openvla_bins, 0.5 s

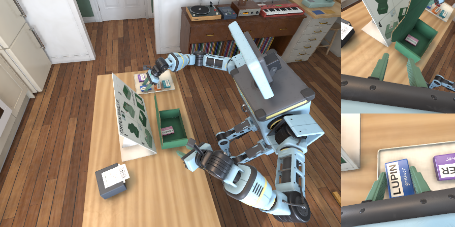R -182 -190 1300, -60 64 48, -34 -75 57, 49. L 55 153 760, -47 -6 88, 78 -48 39, 40. Base. Camera 933, 1 -61 -79

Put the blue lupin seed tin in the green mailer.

146 117 82 128 129 130 100 128 128 128 128 128 128 92 128 128 128
